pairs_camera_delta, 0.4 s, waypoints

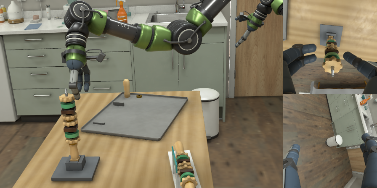R 481 -310 1978, -42 28 86, 15 -92 37, 126, tips 0 -75 146, 12 74 147, -12 74 147. L -184 2 1205, 5 94 35, -9 35 -93, 52, tips 0 35 132, 12 -34 133, -12 -34 133. Base. Camera 675, -6 -93 -35

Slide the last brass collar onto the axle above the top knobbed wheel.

R: position x=+0 y=+0 z=+1 rotation rx=-0.1 ry=+0.0 rz=+0.1 thumb thumb_x=+0 thumb_y=+0 thumb_z=+0 index index_x=+0 index_y=+0 index_z=+0 middle middle_x=+0 middle_y=+0 middle_z=+0 | L: position x=+40 y=-7 z=+93 rotation rx=+2.7 ry=+8.7 rz=+3.6 grip=-6 thumb thumb_x=+0 thumb_y=-4 thumb_z=-2 index index_x=+0 index_y=+3 index_z=-1 middle middle_x=+0 middle_y=+3 middle_z=-1 | base forward=+0 left=+0 turn_left=+0.0
